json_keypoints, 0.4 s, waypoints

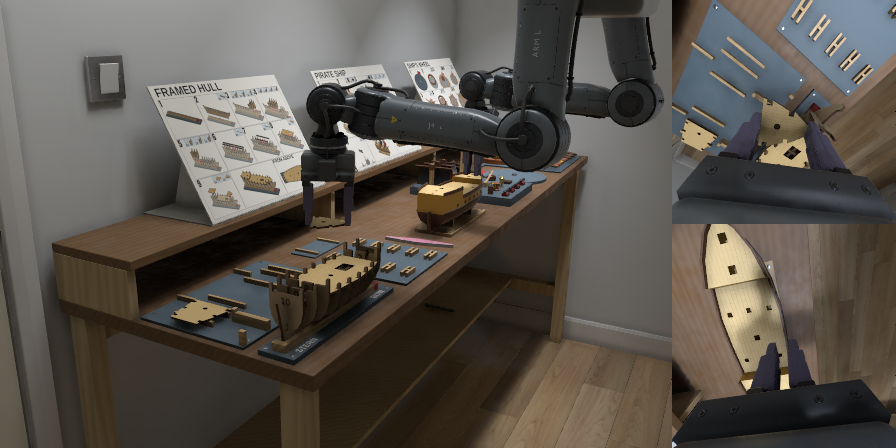R 302 -271 942, 0 1 -100, -100 1 0, 16. L 384 296 947, 1 1 -100, -89 -46 -1, 61. Base. Camera -215 1296 1277, 48 -83 -28, -86 -50 -1
{"right": {"points": [301.9, -271.8, 1062.3, 319.7, -271.2, 942.3, 283.7, -271.0, 942.3]}, "left": {"points": [383.2, 295.1, 1067.0, 347.9, 277.6, 946.6, 419.9, 314.6, 947.4]}, "base": [0.0, 0.0, 0.000]}

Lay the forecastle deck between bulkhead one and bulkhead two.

{"right": {"points": [301.8, -271.8, 1062.4, 319.7, -271.2, 942.3, 283.7, -271.0, 942.4]}, "left": {"points": [353.7, 290.2, 1068.6, 332.0, 262.6, 948.5, 375.0, 319.1, 948.8]}, "base": [0.0, 0.1, 0.000]}
